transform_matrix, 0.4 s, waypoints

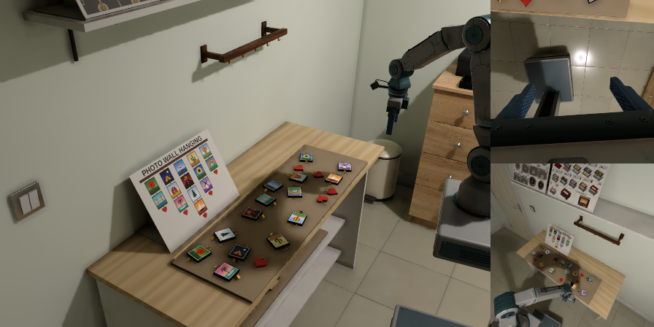R 394 -257 293, 0 0 -100, 0 -100 0, 110. Base. Camera 229 1422 1061, 37 -78 -50, -91 -42 -1
matrix: 1.000 0.000 0.001 0.394 0.000 -1.000 0.001 -0.257 0.001 -0.001 -1.000 0.293; gripper: 0.110
base: 0.000 0.000 0.000

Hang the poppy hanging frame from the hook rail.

matrix: 1.000 0.000 0.000 0.395 0.000 -1.000 0.000 -0.255 0.000 0.000 -1.000 0.293
base: 0.018 0.002 0.199
